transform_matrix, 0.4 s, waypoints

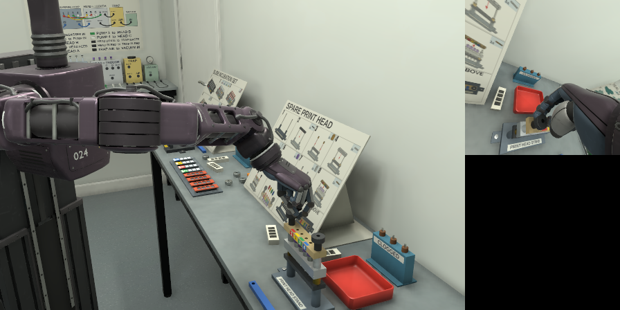R 544 105 154, 2 -1 -100, 98 17 2, 0, tips -5 45 94, 19 39 104, 6 50 106, -8 35 47, -18 35 43. Base. Camera 802 -676 559, -42 85 -33, 90 44 -3
matrix: -0.174 0.985 0.019 0.544 0.985 0.174 -0.006 0.105 -0.009 0.017 -1.000 0.154; gripper: 0.000; thumb: -0.005 0.045 0.094; index: 0.019 0.039 0.104; middle: 0.006 0.050 0.106; ring: -0.008 0.035 0.047; little: -0.018 0.035 0.043
base: 0.000 0.000 0.000

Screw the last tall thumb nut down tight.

matrix: -0.165 0.986 0.015 0.543 0.986 0.166 -0.015 0.103 -0.017 0.012 -1.000 0.154; thumb: 0.012 0.043 0.098; index: 0.018 0.039 0.103; middle: 0.005 0.042 0.101; ring: -0.008 0.034 0.049; little: -0.018 0.035 0.044
